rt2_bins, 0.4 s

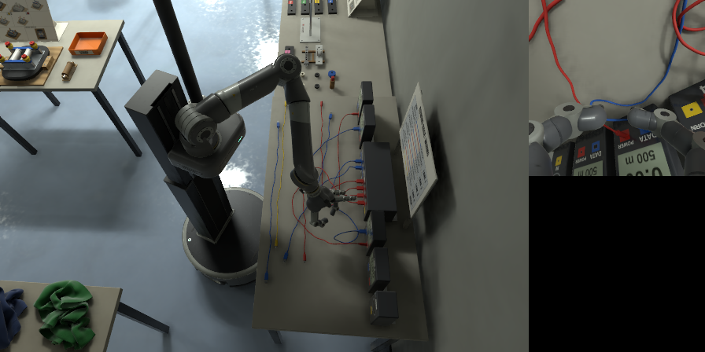R 583 39 94, 44 -5 -90, 32 94 11, 21, tips 0 -23 158, 30 125 156, 0 21 160, -30 125 157. Base. Camera 731 -588 1507, -30 42 -86, 89 45 -8

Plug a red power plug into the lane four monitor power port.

0 115 91 126 130 127 71 219 128 128 128 128 128 128 128 128 128 128 128 128 128 128 128
